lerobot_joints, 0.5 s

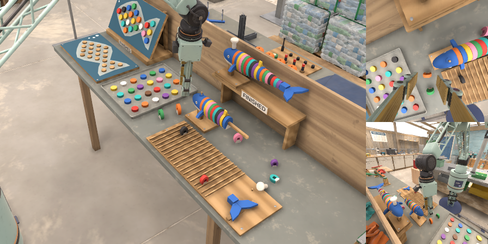R joints 27 49 85 10 46 25, 846 -363 143, 6 11 -99, -85 -51 -11, 60. Torso joints 187. Base. Camera -346 -917 1027, 70 33 -63, 43 -90 0
{"j1.pos": 26.8, "j2.pos": 49.4, "j3.pos": 84.8, "j4.pos": 10.3, "j5.pos": 46.1, "j6.pos": 24.9, "grip.pos": 34, "t1.pos": 187.4, "forward.pos": 0.0, "left.pos": 0.0, "turn_left.pos": 0.0}

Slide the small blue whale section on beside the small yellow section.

{"j1.pos": 22.9, "j2.pos": 53.3, "j3.pos": 85.4, "j4.pos": 0.0, "j5.pos": 41.3, "j6.pos": 24.8, "grip.pos": 34, "t1.pos": 187.4, "forward.pos": 0.0, "left.pos": 0.1, "turn_left.pos": 0.0}
